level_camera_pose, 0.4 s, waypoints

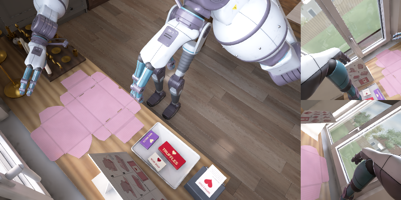R -466 741 551, -38 80 -47, 17 -44 -88, 119, tips 21 -14 152, 30 130 154, 6 130 154. L 38 445 363, 0 100 0, 68 0 73, 119, tips 22 14 152, 30 -130 154, 6 -130 154. Camera 1720, 5 83 55, 100 -6 0
R384685388462580453517456412119t500500500i500500500m500500500 L510611341500600500568500573119t500500500i500500500m500500500

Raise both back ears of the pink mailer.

R387701394488595472476470408119 L510612341500600500568500573119
